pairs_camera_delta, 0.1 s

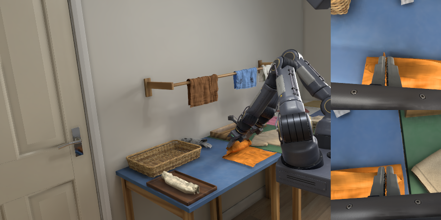R 500 169 1739, -32 71 63, 76 -20 62, 2. L 372 202 1635, -32 71 63, 76 -20 62, 2. Base. Camera 631, -9 -98 -20

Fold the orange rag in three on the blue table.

R: position x=+13 y=+17 z=-10 rotation rx=+2.8 ry=-0.9 rz=+2.6 grip=+2 | L: position x=+12 y=+18 z=-12 rotation rx=+2.7 ry=-0.7 rz=+2.7 grip=+1 | base forward=+0 left=+0 turn_left=+0.0
